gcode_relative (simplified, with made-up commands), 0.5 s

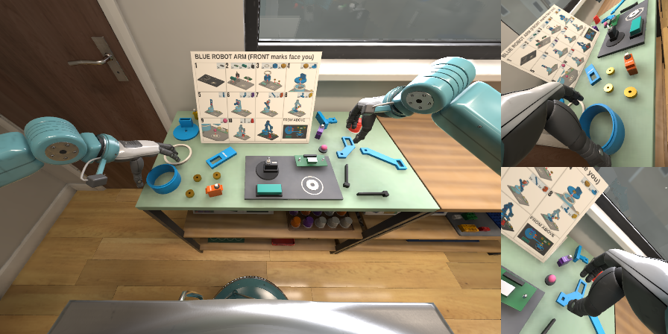R 565 -313 929, 0 0 -100, 99 -10 0, 49, tips 16 14 124, 21 79 126, 4 79 126. L 464 278 862, 0 0 -100, -78 63 0, 96, tips 15 16 122, 21 -109 122, 4 -109 124. Base. Camera 174 0 1274, 59 0 -80, 1 -100 0

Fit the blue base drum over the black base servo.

T1 G91 G1 X0.0 Y0.0 Z0.0 A0.0 B0.0 C0.0 S49.7
T2 G91 G1 X-0.6 Y0.5 Z-17.6 A0.0 B0.5 C0.5 S96.0
